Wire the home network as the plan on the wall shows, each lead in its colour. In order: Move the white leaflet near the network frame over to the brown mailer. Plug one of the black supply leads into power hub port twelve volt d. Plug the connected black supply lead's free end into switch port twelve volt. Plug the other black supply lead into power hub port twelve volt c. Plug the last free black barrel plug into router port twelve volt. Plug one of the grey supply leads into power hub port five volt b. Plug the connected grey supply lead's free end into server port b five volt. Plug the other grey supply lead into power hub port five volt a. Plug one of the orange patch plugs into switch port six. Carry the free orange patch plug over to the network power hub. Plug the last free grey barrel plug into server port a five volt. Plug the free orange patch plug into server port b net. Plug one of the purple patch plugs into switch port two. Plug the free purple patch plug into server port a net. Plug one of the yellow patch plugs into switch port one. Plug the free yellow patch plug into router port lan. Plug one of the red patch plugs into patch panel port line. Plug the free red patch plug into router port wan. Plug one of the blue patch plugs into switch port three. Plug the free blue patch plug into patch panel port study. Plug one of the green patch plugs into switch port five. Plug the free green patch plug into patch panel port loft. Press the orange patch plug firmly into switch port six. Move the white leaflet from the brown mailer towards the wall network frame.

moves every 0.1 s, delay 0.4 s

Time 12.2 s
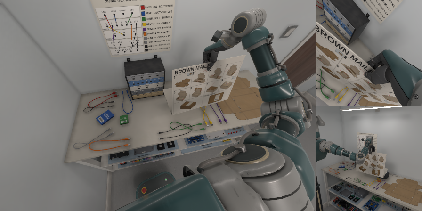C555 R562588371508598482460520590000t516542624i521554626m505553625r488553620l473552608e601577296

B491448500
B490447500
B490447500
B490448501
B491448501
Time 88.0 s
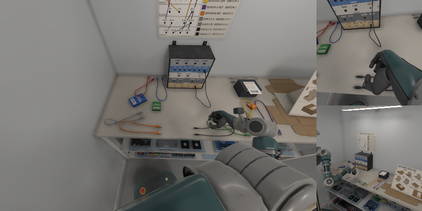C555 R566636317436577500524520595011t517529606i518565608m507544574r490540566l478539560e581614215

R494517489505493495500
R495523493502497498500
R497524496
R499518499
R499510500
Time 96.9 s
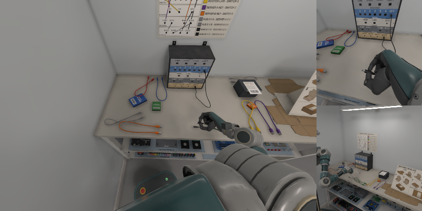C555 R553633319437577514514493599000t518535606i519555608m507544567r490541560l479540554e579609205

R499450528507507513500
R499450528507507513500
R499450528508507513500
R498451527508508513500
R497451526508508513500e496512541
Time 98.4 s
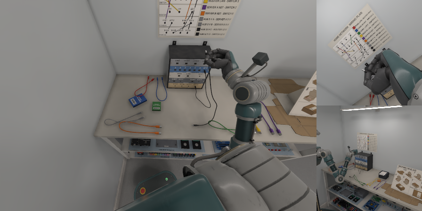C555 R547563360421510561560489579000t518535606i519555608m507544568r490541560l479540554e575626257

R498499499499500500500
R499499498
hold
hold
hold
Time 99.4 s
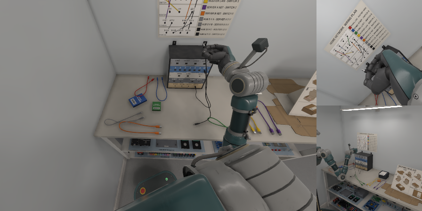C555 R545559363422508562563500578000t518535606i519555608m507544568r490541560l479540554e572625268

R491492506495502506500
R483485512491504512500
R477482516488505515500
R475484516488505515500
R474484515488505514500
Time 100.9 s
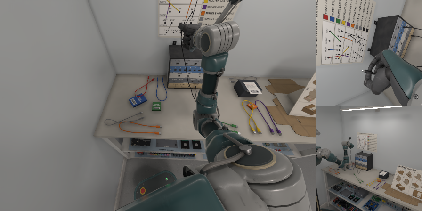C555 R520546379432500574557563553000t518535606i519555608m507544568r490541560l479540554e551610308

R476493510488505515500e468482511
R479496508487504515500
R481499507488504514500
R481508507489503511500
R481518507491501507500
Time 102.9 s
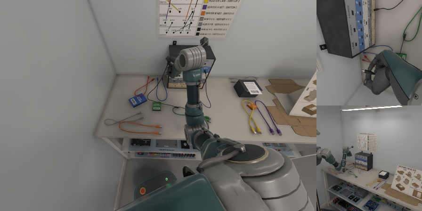C555 R513587379439522576544590509000t518535606i519555608m507544568r490541560l479540554e542621296

R538516476497500482500t500505498i501495497m500501498r500501498l500501498e540499477
R534521482496500481500t500504498m500501498r500501498e538497476
R529525489495500481500t500503499i501497498e533495477
R523529496494500480500m500500501r500500501l501499501e528494481
R519533502494500481500m500499502e523493485
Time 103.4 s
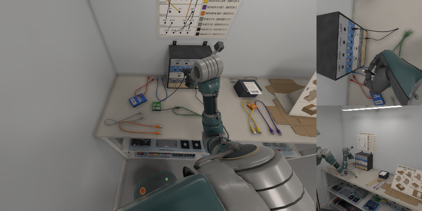C555 R535594364449543574569573504000t518535607i519555608m507544566r490542559l478541553e561622288

R514536508494500481500i500497498m500499502r500499502l500499502e519493491
R511538511494500481500e514493496
R509540513494499481500e505497499
R508540514494499481500e499500502
R507538514494500481500e498499506
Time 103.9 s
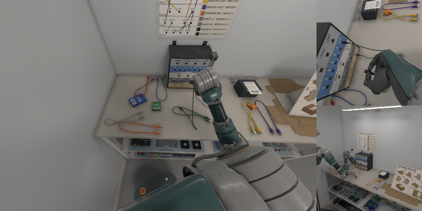C555 R548610362467564569589546499000t518535607i519555608m507544566r490542559l479540553e577620278

R506536514494500482500t501504498i501496498e498497510
R505532514495500485500r500501499l501501499
R504530514497500489500t501505498i501495497m500501499r500501498
R502527516499500494500m500501498r500501498l500501498
R501527518m500501498
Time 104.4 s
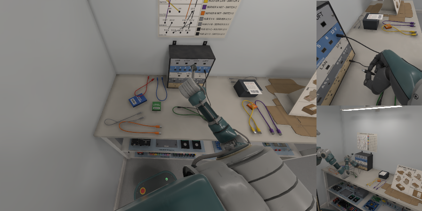C555 R554631369491579561599514497000t518535607i519555608m507544567r490541560l478540554e579618278

R501524520m500500498r500501498
R501524520500500500500m500500498l500500499
R500519517e492499510
R500516512l500501499
R500512505
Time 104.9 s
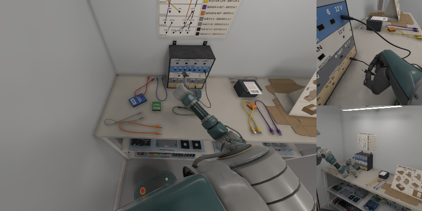C555 R556646378502582557600500496000t518535607i519555608m507545565r490542558l478541552e575619282

R500511501t500504498i501496498l501500500
R499509499t499503498i500497499m500500502r500499501l501499502
R499508499m500499503r500499502
Rm500499503r500499503l500499502
R500503498t500503499m500500503l500499502
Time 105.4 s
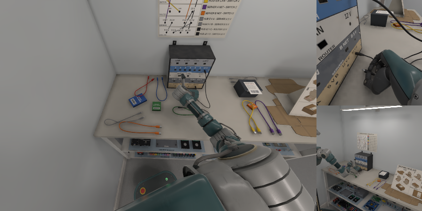C555 R557656385502582557600500496000t518535607i519555608m507545563r490543556l478542551e571619285

hold
Rt500504499i501496498m499500500
Rt500506498i501494497m500500499l500501500
R500500498t501512494i502489493
R500496498t502518489i504483488r500500499l500501499
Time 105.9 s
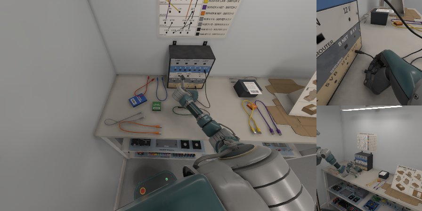C555 R557658385502582558600500496000t518535606i519555608m507544567r490542559l478540554e570620286

R500492499t502520487i503482486m500501498r499501498l500501498
R500489500t502519489i502483488m500500497r499501497
R499489501499500497500t501514492i502487491m500500497l500501498
R499490503498500493500t501510495i502490495m500501497r500501498
R499493505496500489500
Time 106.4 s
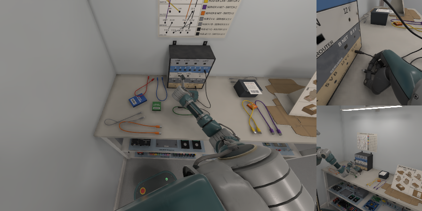C555 R557657385502582557600500496000t518536606i520555608m507544566r490542559l478541553e570620285

R499495505495501486500i499490494
R499496506495501484500i495492494m500500501
R499497506495501484500
R500498505496500487500
R500498504497500490500t501510495i502490494
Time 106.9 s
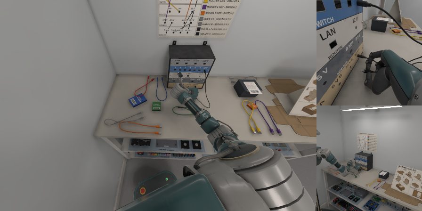C555 R557653386511584554599489497000t516536607i526553608m507546562r490543556l478542551e569619289

hold
hold
hold
R500499499500500500500
hold
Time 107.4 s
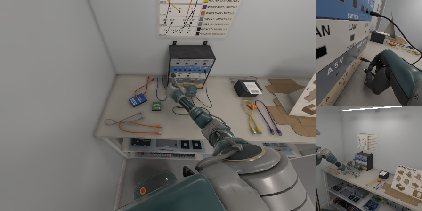C555 R558652389531582547594466498000t517536607i519554608m507545563r490543556l478542551e563617296

hold
Rt500510495
hold
R499499497501500503500
R499500495503500507500e509500495
R500501492504500511500
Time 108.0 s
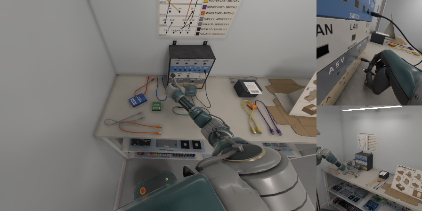C555 R558652389531583547594466498000t516536607i520554608m507545563r490543556l478542551e562617296

R500502491505499514500
R500503491506499516500t499509495i501490493
R500503492506499516500
R500503493504500513500
R499503494503500509500i499491494
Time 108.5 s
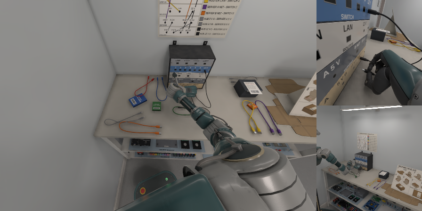C555 R558652388524583550597474497000t516536607i520554609m507545563r490543556l478542551e565617294

R499505496
R499508497
R499509499t506510495i502490494
R499509499
R500506498t506511494
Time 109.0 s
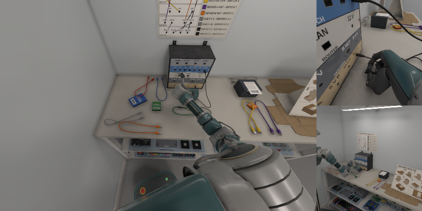C555 R557654385503582557600499496000t512536606i521554608m507545563r490543556l478542551e570619286

R500504498500500501500t505513493i502488492
R499504499t504515492i502486491
Rt504517490i503484489
Rt504519489i504483488
hold
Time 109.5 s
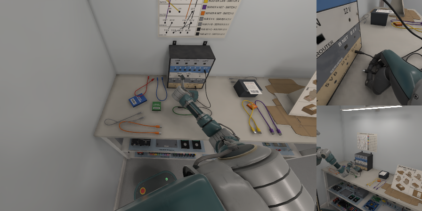C555 R557657385502582557600499497000t515536606i520554608m507545563r490543556l478542551e570620286

R499503499t503513493i502490492m500499503r500499502l501498502
R499502499t502503498i500501497m500498507r500499505l501497504
Rt502497501i499507500m499500508r500498509l500499506
Rt502501500i499498500m499500508r500498508l500499507
Rt501503499i500493499m500500503r500499503l500500504
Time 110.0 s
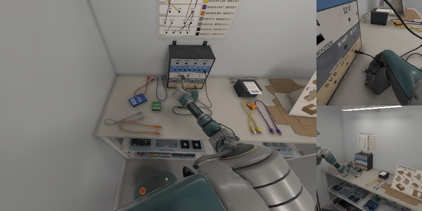C555 R557657385502582557600500496000t516536606i519554608m507545563r490543556l478542551e570620286

R501501498t500505498i501492498m500500497r500500497l500501499
R501499498m500500497r500500497l500501498
R501495498i501494497m500500497r500500497l500501498
R500492497m500500497r500500497l500501498
R500489498501499499500i501495497l500501498
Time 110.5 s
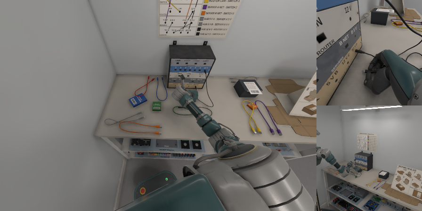C555 R557657385502582557600500496000t518535606i519556608m506544573r490540565l479539557e570620286

R499488500500500497500t500503498i500497498m500500497r500501497l500501498
R498489503499500494500t500503499r500501499l500500499e498494510
R496493505497500489500m501500500l500499501e493494515
R496495507496500485500m500500501r500500501
R495497508496501483500m500500502l500500502
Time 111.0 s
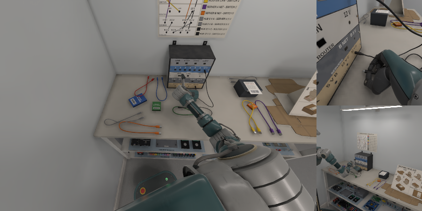C555 R557655384502582557600500497000t518535607i519555608m506544567r490541560l479541553e571620285

R496496508496501484500
R497497506497500487500
R497498504498500491500
R498499501499500495500
hold
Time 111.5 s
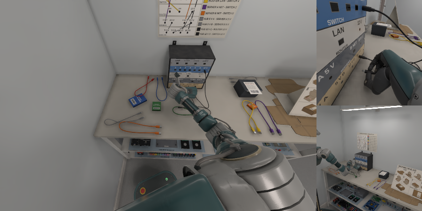C555 R556652387519583553598480497000t517535607i519555608m506544567r490541559l478540554e566618292

R500498499
hold
hold
hold
R500499499
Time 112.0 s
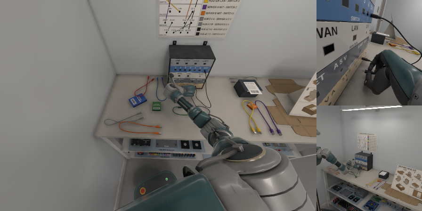C555 R556651389531581549594466498000t517535607i519555608m507544568r490541560l478541554e562617296

hold
hold
R500499503502502500500
R500498506503504500500t501505497i501495497r500500501
R499498509504505500500t501509496i502492496m500500499r500501500l501500499
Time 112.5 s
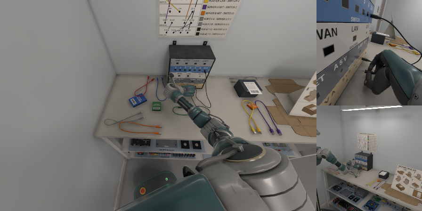C555 R556651389531581550594466498000t517535607i519555608m507544568r490541560l478541554e562617296

R499498508504505499500t501510495i502491495m500500498r500501498l500500498
R500498507503503499500i502490494m500500497
R500499504m500500497r500501497l500501498
R500499504501501500500m500501498
R500499504501502500500m500501498l500501499
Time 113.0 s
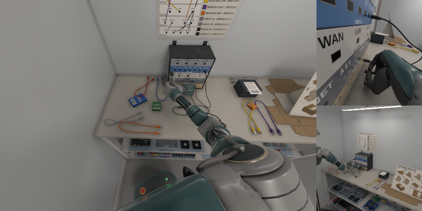C555 R556651393533579551594466491000t518536607i519555609m507544567r490542560l479541554e559616298

R499498503
hold
Rt504510495
Rt505512493i497489492
R500499500500501501500t506516490i498485489
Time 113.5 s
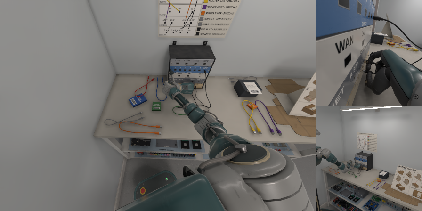C555 R556651396536578552593466487000t515536607i525554608m507545563r490543556l478542551e555615301

R500499501501502507500t506517489i500484488
R500499502502503514500t501511494i502491495r499500499l500500499
R500499501503503517500t501513492i502489493
R500499501503504517500t502514492i503488492
R499499502504505517500t502515491i503487491m500500501l501500501
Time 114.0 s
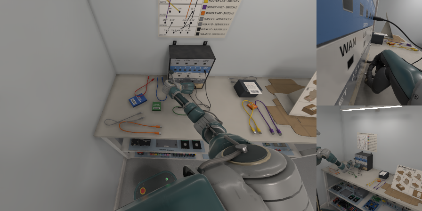C555 R556650396535578552593467486000t518540605i520550606m507545563r490543556l478542551e555615302

R499499502505505515500t502516490i503486490r500500501e502499500
R499499501504503507500t502516490i503485490m500500502l501499501
Rt502513492i503488492m500501499r500501499l500500499
R499499499500500499500t501508495i502492495m500501497r500501498l500501498
Rt500504498i501497498r500501498l500501498
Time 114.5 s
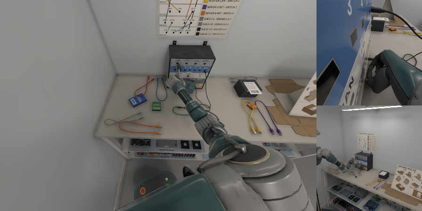C555 R555650398515582555597497478000t518540605i520550606m507545563r490543556l478542551e555615301

Rt500500499i501500500
R499499499500499494500m500499502r500499502l501499502
R499499499499497487500m500498504r500499503l501498503
R498499499498496482500m500499505r500499504l501498504
R498499499497496481500i499499500m500499504r500499503
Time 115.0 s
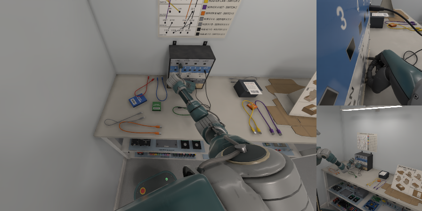C555 R555650398514582556597500476000t518540606i520550607m507546561r490544555l478543550e556615301

R498499499498497482500r500499502
R499500499498497483500m500500502l500500501
R501499499497496491500r500500501
R503498500495496499500
R503498499496498503500t500499500i500502500m500500502r500499502l501500501
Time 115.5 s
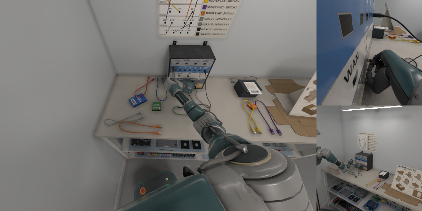C555 R556650398531578555595475482000t517539605i520551607m507544567r490542559l479540554e554615302

Rt500494501i499508501m500499503r500500502l500500502
R499499499t500491501i498512501m500499504r500500502l500500503
Ri498511500m500499504r500500502l500500503
Ri499506500m500500502r500500502
Rm499501502r500500502
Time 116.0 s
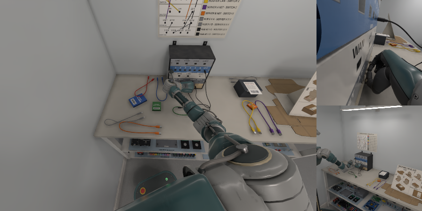C555 R556650398535578552593466489000t517538605i519552607m507544569r490541561l479540555e554614303

R498494494r500500502l500499501
R495489488
R494487483r500499501
R495488481r500499501l501500501
R496492486
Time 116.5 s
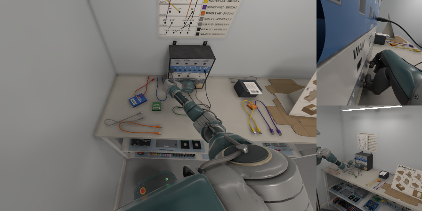C555 R556650398535578552593466489009t517530606i517565608m506543574r490541564l478540558e554614303

R498496493
hold
hold
hold
R500499496500497504500t500499500i500501500
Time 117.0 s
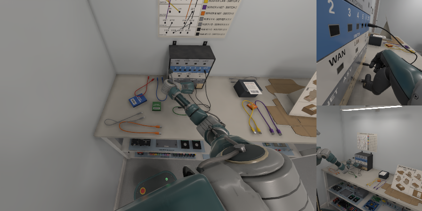C555 R554645392535578552593466489010t517530606i517565608m506544574r490540566l479539560e558616299

R501500494499495508500e516500492
R503499491499493511500e523500489
R503496490498492513500
R503491491498490513500
R503487493498488513500
R504488494498487512500
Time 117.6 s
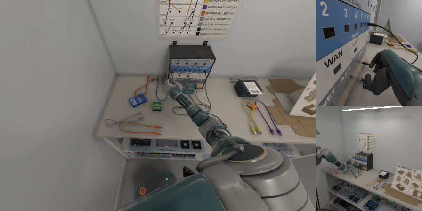C555 R554645390529580552595471492011t517529606i518566608m506544574r490540566l479539560e561616297

R504492494497487511500
R503504495498492507500
R501515496
R499520498500500501500
R499515499
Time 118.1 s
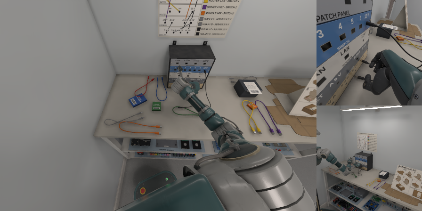C555 R555642387500585552599493511011t517529606i518566608m506544574r490540566l479539560e574615290

R500508498
R500503498
hold
hold
hold
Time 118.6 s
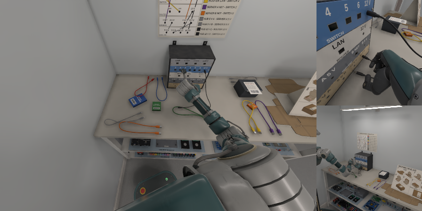C555 R555647386491586550598500518011t517529606i518566608m506544574r490540566l479539560e577616286

hold
R498503505e498497506
R497507512499500500500
R497511516498500499500
R497513516498499499500
R498512511
